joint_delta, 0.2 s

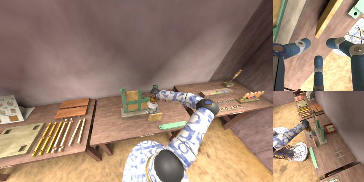R joints 63 74 75 110 100 -69 43, 497 -92 203, 3 1 -100, -100 -1 -3, 34, tips 0 -25 147, 22 12 147, -22 13 146. Torso joints 592. Base. Head -10 43. Camera 22 136 942, 72 -13 -68, -18 -98 0

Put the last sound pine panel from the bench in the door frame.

R517528466473474507458501t500500499i500500500m500500500 B500500500
